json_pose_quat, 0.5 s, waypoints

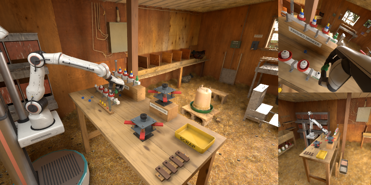R 635 -192 994, 3 17 -98, 100 2 3, 8, tips 26 46 154, 25 87 156, 9 64 89, -14 61 80, -31 59 72. Base. Camera 77 -1236 1522, 56 72 -41, 79 -61 0
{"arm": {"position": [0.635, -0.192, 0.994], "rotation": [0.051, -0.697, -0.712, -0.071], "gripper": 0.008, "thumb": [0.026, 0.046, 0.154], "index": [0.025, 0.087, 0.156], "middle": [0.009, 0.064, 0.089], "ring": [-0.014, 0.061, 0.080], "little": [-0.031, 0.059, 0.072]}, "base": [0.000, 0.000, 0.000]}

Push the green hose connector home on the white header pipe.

{"arm": {"position": [0.632, -0.186, 0.980], "rotation": [0.023, -0.691, -0.715, -0.104], "gripper": 0.000, "thumb": [0.027, 0.059, 0.149], "index": [0.027, 0.074, 0.150], "ring": [-0.015, 0.062, 0.079], "little": [-0.030, 0.059, 0.073]}}
